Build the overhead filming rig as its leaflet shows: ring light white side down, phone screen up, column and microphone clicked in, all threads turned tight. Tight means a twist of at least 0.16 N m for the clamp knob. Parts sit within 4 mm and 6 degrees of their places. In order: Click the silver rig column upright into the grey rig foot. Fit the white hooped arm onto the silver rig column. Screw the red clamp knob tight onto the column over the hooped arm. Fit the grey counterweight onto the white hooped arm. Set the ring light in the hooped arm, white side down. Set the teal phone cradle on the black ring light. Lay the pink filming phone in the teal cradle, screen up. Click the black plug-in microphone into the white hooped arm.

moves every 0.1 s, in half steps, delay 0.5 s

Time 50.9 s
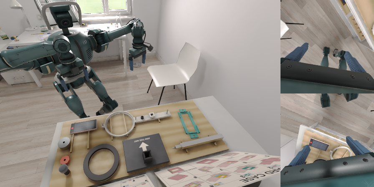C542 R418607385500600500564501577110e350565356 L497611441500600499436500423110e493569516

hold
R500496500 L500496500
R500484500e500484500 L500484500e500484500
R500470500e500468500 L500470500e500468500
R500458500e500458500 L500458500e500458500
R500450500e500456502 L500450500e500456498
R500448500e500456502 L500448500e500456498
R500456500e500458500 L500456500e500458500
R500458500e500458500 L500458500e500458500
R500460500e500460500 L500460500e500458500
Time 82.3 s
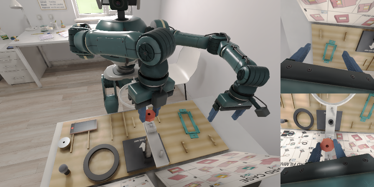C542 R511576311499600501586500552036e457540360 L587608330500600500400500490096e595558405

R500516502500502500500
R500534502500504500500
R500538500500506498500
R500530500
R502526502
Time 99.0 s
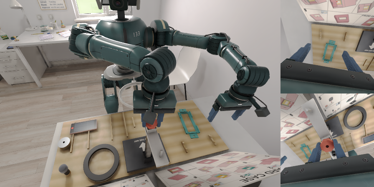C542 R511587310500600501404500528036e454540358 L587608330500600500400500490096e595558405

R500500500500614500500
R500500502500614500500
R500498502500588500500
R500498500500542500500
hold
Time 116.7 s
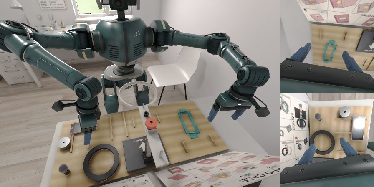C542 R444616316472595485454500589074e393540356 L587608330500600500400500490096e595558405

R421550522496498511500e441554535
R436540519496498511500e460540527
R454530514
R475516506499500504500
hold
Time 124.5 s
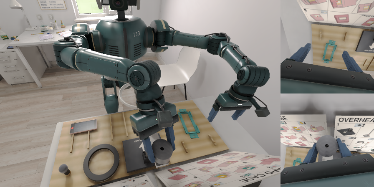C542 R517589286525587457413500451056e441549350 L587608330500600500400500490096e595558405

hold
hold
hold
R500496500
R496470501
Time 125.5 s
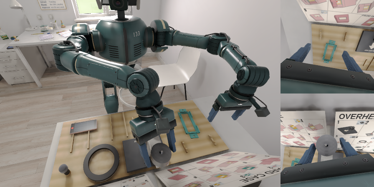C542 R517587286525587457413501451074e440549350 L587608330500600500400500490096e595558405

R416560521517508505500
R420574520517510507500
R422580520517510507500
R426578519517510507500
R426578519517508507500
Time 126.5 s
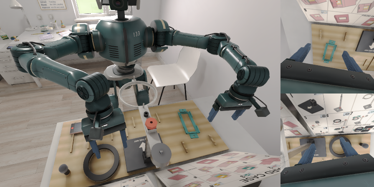C542 R474606295511596476407502463074e406552349 L587608330500600500400500490096e595558405

R424574519517508507500
R428572519515508505500
R442558514513508506500
R457542509511506504500
R479522506
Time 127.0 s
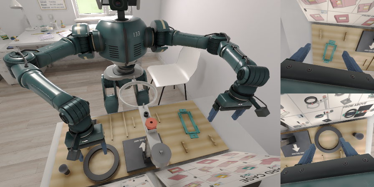C542 R456624299504599490404501470074e395560351 L587608330500600500400500490096e595558405

hold
R500500500
hold
hold
hold
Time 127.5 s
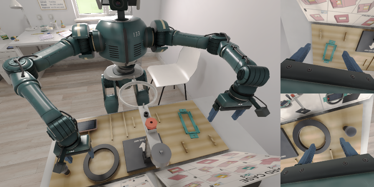C542 R442638303500600501403500476074e389566353 L587608330500600500400500490096e595558405

hold
hold
R502500498
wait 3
R500526502500500500468
R501552504
R501564504
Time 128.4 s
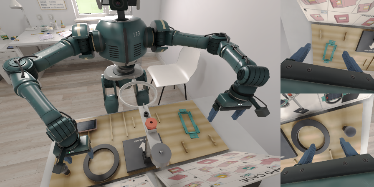C542 R443638302500600500403500476074e389566353 L587608330500600500400500490096e595558405

R500558502
R500548500
R500534500
R500518500
R500506500
hold
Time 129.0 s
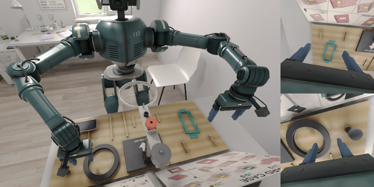C542 R443649303500600501403500476049e391572352 L587608330500600500400500490096e595558405

hold
R500500500500500500460
R500500500500500500460
R500500500500500500460
hold
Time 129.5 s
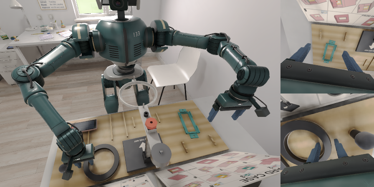C542 R443655303500600500403500476042e392574352 L587608330500600500400500490096e595558405

hold
R500500500500500500466
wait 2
R500482500 L497508505
R500450500 L492520514
R501420504e484456503 L488534522
R500404512 L483544529
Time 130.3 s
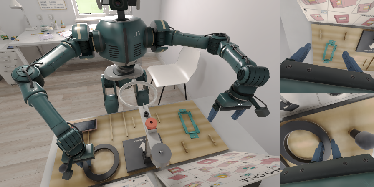C542 R443655303500600500403500476022e392574352 L587608330500600500400500490096e595558405

R499396518 L480552534
R500392522 L480552534
R500394524 L480552534e514516524
R500394524 L480552534e514512522
R502396524 L480554534e512514522
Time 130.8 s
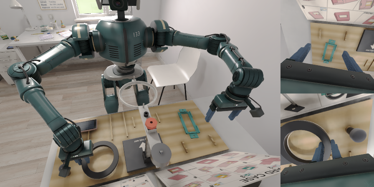C542 R443643304500600500403500476022e388566353 L585613334500600500400500490096e598562409

R504398526 L481554534
R512400532 L481550532
R521402541 L483544529498500500500
R535412549 L484536525
R548424555 L489528518
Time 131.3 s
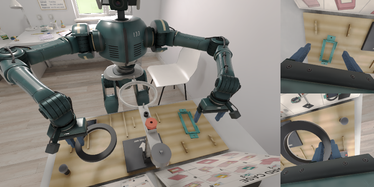C542 R442614310500600500403500476022e383554357 L579627343500600500400500490096e602566415

R562440562 L494518511
R570456567
R577472570502500498500e541466493
R581486569
R583494569
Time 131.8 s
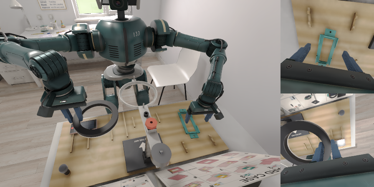C542 R449587323499600500403499476022e384544359 L574640351500600499400500490096e603570419

R585498567
R575500560
R557502547
R536500530
hold
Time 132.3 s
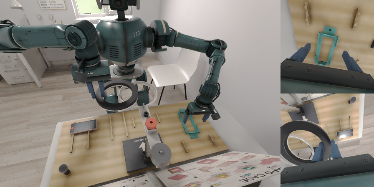C542 R470580342499600500403499476022e397536356 L574641352500600499400500490096e603571420

R502500502
hold
R500500500
R500508500 L500510500
R500522500 L500528498
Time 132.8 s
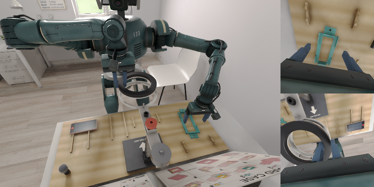C542 R483580353499600500403500476022e408533354 L574641352500600499400500490096e603571420

R500532498 L500544498
R500534498 L500552498
R498532500 L502550498e494512491
R498524500 L502542500
R500520500500500500500 L500530498
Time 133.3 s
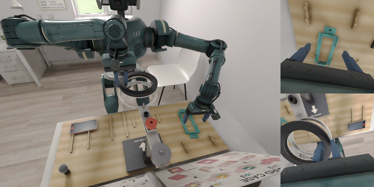C542 R483582353500600500403500476022e408534354 L574643352500600499400500490096e603572419

R500522500 L500526500
R500518500 L500520502
R500508500
hold
hold
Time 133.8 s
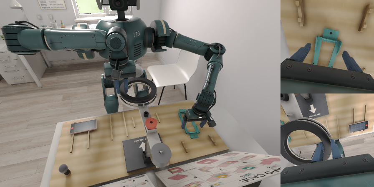C542 R482590352500600500403500476022e407538352 L574655351500600499400500490096e602576417

R500502500500500500540 L500500498500500500460
R500502500500500500540 L500500498500500500460
R500502500500500500540 L500500500500500500460
R500500500500500500540 L500500500500500500460
R500500500500500500540 L500500500500500500460
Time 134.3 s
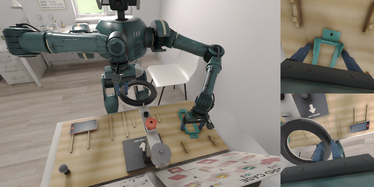C542 R482592352499600500403499476022e407539352 L574658351500600499400500490096e601577417

R500500500500500500536 L500500500500500500490
L500500500500500500490
L500500500500500500490
hold
hold
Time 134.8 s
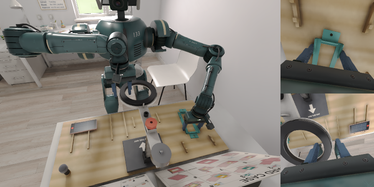C542 R482593352499600500403499476060e407539352 L574658351500600499400500490076e601577416

R498484500500498500500 L500482500
R492456499500496500500 L498452500
R467450500500484500500 L488424500
R429470502500464500500e432496520 L471410499500498500500
R405498500500450500500 L457406495
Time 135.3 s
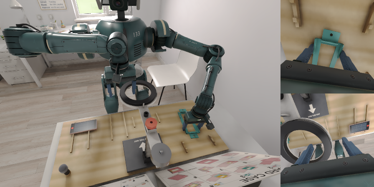C542 R482593352499600500403499476087e407539352 L574658351500600499400500490076e601577416

R399516501500442500500 L448406495502496500500
R407538502502442500500 L444408495e490464477
R421558501500442500500 L444408495500496502500e488458478
R431576502500442502500 L446408495500496500500
R439584500500444502500 L447408497500496500500
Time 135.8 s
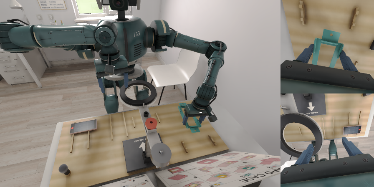C542 R469585352499600500412499453087e394538356 L568639350500600498401500489076e602570417

R443584500500446500500 L446408495500496502500
R443586502500446500500 L444408495500496502500
R443586502500446500500 L444410493500496500500
R443586502500446500500 L442412494502496500500e463452464
R443584502500446500500 L434418493502496500500
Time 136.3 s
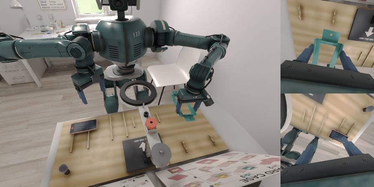C542 R448601352499600500448500414087e374552363 L554613349500600499401500486076e599560411

R445584501500448500500 L426426493500496500500
R451574500500454500500 L415442490500496500500
R461556499498464500500 L405460488500496500500
R476536500498476500500 L398478487500496500500e429472453
R490516500 L396494488500496500500
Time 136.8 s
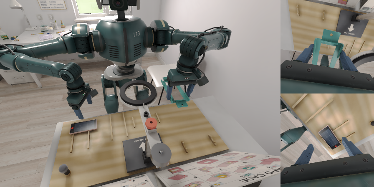C542 R433625352500600500496500400087e361564374 L538589348500600499402500482076e590548401

R498502500500498500500 L409506489500496500500
L429510490
L454508494
hold
L498502500
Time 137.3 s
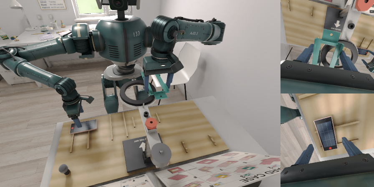C542 R424638352499600500524500403087e357567380 L509580345500600500403500477076e571541388

hold
L500500500
R500516500 L500508500
R498542500 L500522502
R498560500 L502530502500500502500
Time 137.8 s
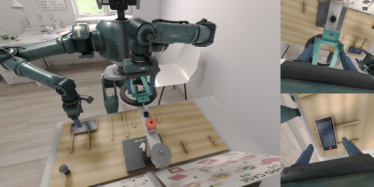C542 R424638352500600500524500403087e357567381 L501581344500600500403500477076e563541384

R498564500e508514488 L500526500
R498556500500498500500e506508489 L500524500
R498544500 L500528500
R500528500 L500524500
L500510500
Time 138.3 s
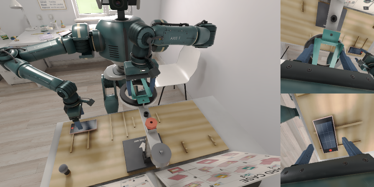C542 R424646352499600500524500403087e357570379 L501585344499600500403499477076e565543384

hold
hold
R500500500500500500460 L500504500500500500519
R500500500500500500460
R500500500500500500460
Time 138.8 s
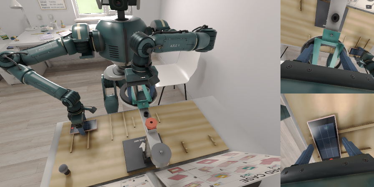C542 R424656352499600500525500403087e359572377 L501590344499600500403499477076e565546383

R498500500500500500460
R498500500500500500460
R500500500500500500490
R502482500500502500490 L502484502e501488504
R502452500500502500490 L509456503e502474510
R510422498500510500500 L534450508e524476520
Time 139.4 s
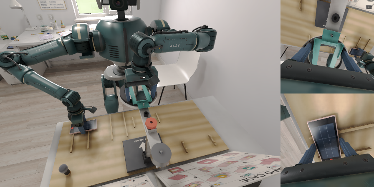C542 R424656352500600500525500403068e359572377 L501591344500600499403499477095e565546383

R524404498500528500500 L570472516e554492533
R538398495500542500500 L595494522e577506546
R544400494500548500500 L604502525e578510551
R544402494500550500500 L602502525
R544402496500552500500 L600502525
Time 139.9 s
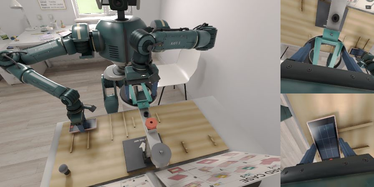C542 R425646352500600500521500402067e358569379 L504584345500600499403499477095e567542385

R546400496500552500500 L602504525
R548402494500552500500e539454465 L602502525
R552406495502552500500e544450464 L602502525
R560410498500552500500e552448463 L599502523
R571418500500550500500e563444463 L599502523
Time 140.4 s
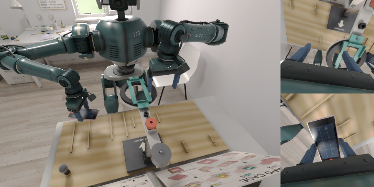C542 R434622351499600500483499402067e363562372 L528583351499600499403499477095e587545400

R580426502500550500500 L600502525
R588438505500548500500 L587502521
R594450506500544498500 L568502517
R601464507500540498500 L542500509
R605476510500538500500 L517500505
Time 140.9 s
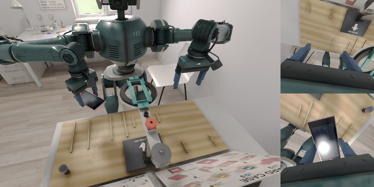C542 R451594351499600500435500424067e377548362 L559584358499600499403499477095e601550417

R606486512500534500500 L504500501
R604494512500530500500e600474493
R593498512500524498500e589480499
R575500509500518498500e569486502
R545500504500512498500
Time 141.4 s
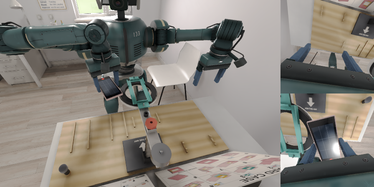C542 R474582353499600500412499453067e402536354 L574584362499600499403499477095e605553427

R518500501
hold
R500498500500500500500
R500498500
hold
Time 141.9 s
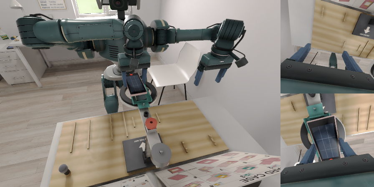C542 R498581356499600501403499474067e424531354 L574584362500600499403500477095e605553427

R498506498
R498520498
R500528500
R500524500500498500500
R500520500
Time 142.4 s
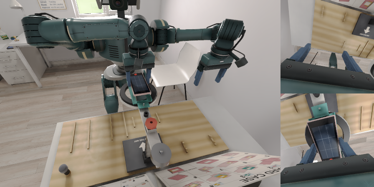C542 R499581356499600501403500476067e424531354 L574584362500600499403500477095e605553427

R500520500
R500516500
hold
hold
hold
